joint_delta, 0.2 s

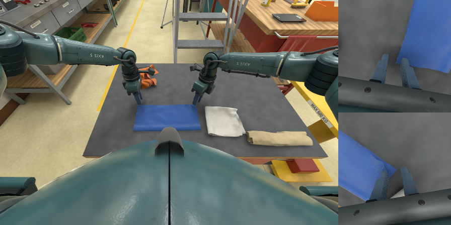R joints 85 29 -106 76 -78 70 -4, 509 -136 828, -12 15 -98, 73 -66 -19, 26. L joints 96 24 -123 75 -66 64 -46, 514 145 832, -13 -8 -99, -99 -4 13, 26. Torso joints 382. Base. Head 0 54. Camera 102 0 1299, 58 0 -81, 0 -100 0

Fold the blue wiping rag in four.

R520497480522460492555500 L538535485559481452517500 B500500500
